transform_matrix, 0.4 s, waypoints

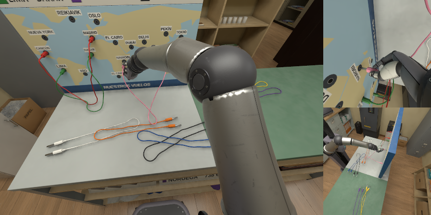R 670 107 175, 79 61 -6, -8 1 -100, 3, tips 11 28 105, 13 50 106, 6 37 54, -8 36 48. Base. Head -6 49. Camera 129 -8 490, 66 -7 -75, -10 -99 0
matrix: 0.612 -0.077 0.787 0.670 -0.789 0.009 0.614 0.107 -0.054 -0.997 -0.055 0.175; gripper: 0.003; thumb: 0.011 0.028 0.105; index: 0.013 0.050 0.106; middle: 0.006 0.037 0.054; ring: -0.008 0.036 0.048
base: 0.000 0.000 0.000
head: -0.100 0.850

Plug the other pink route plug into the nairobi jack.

matrix: 0.619 -0.067 0.783 0.672 -0.784 0.007 0.620 0.107 -0.047 -0.998 -0.048 0.175; gripper: 0.000; thumb: 0.013 0.037 0.103; index: 0.015 0.040 0.103; ring: -0.008 0.035 0.048
